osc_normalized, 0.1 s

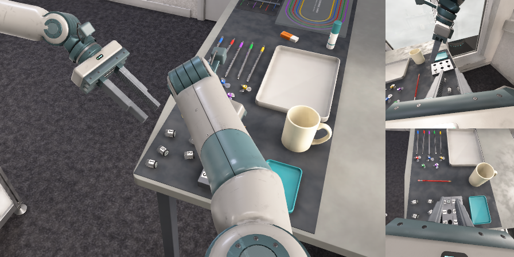R 711 182 123, 44 25 -86, 50 -87 0, 34. L 564 274 160, 43 -75 -50, -86 -50 0, 34. Camera 386 -295 742, 31 60 -74, 89 -45 0

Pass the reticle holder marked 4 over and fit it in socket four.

[-0.002, -0.002, 0.002, 0.000, 0.000, 0.000, 0.47, 0.000, 0.000, 0.000, 0.000, 0.000, 0.000, 0.47]
